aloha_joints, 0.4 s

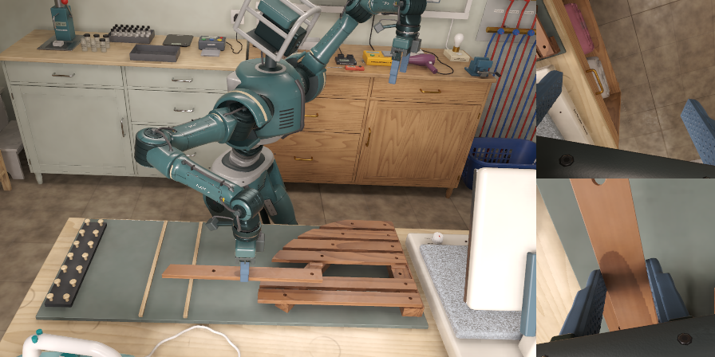R joints 68 107 -76 105 94 -82 -31, 279 -559 107, 0 0 -100, -49 87 0, 38. L joints 152 19 -122 75 -35 102 -135, 414 117 451, 1 0 -100, 0 100 0, 110. Torso joints 409. Base. Camera 708 -1306 952, -38 75 -55, 87 48 5
[2.651, 0.334, -2.131, 1.317, -0.604, 1.772, -2.357, 1.00, 1.184, 1.873, -1.319, 1.838, 1.646, -1.430, -0.543, 0.34, 0.409, 0.000, 0.000, 0.000]

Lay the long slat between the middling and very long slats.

[2.651, 0.335, -2.131, 1.317, -0.604, 1.772, -2.357, 1.00, 1.177, 1.622, -1.222, 1.861, 1.577, -1.524, -0.277, 0.32, 0.409, 0.000, 0.000, 0.000]
